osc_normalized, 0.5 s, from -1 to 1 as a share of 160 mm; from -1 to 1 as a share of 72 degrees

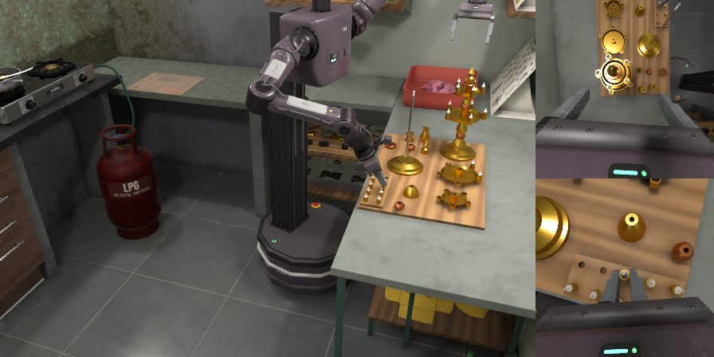R 491 -273 838, 40 30 -87, 59 -81 0, 15. L 570 205 1236, 6 -35 -93, -99 -17 0, 110. Base. Camera 1108 -1688 1763, -54 67 -51, 79 61 -4

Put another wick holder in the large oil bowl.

[0.246, 0.489, 0.241, -0.003, 0.001, 0.107, 0.99, 0.002, 0.002, -0.001, 0.000, 0.000, 0.000, -1.00, 0.000, 0.000, 0.000]
